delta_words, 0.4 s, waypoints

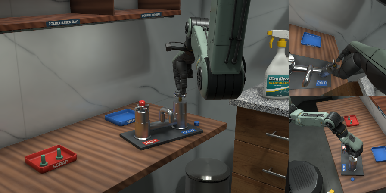R 131 347 1267, 1 100 0, -18 0 98, 17, tips 20 31 149, 20 82 150, 8 52 87, -13 48 78. Camera 517, 0 29 96, 100 1 0

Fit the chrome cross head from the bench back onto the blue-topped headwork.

R up 2 away 2 ccw 24t500500500i500500500m500499501r500500501
